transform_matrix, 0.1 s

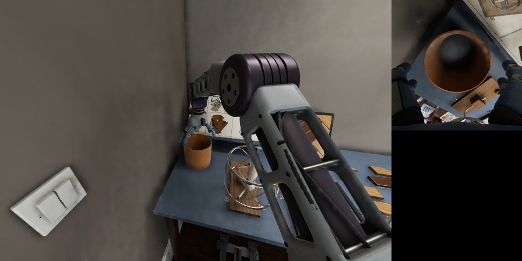R 902 345 157, 1 1 -100, 70 -72 0, 126, tips 18 -90 136, 18 90 136, -18 90 136, -18 -90 137. Base. Camera 296 211 590, 83 20 -53, 23 -97 0
matrix: 0.715 0.699 0.006 0.902 0.699 -0.715 0.008 0.345 0.010 -0.002 -1.000 0.157; gripper: 0.126; thumb: 0.018 -0.090 0.136; index: 0.018 0.090 0.136; middle: -0.018 0.090 0.136; ring: -0.018 -0.090 0.137
base: 0.000 0.000 0.000

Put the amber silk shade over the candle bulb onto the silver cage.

matrix: 0.714 0.700 0.005 0.901 0.700 -0.714 0.007 0.346 0.009 -0.002 -1.000 0.145; index: 0.018 0.089 0.137
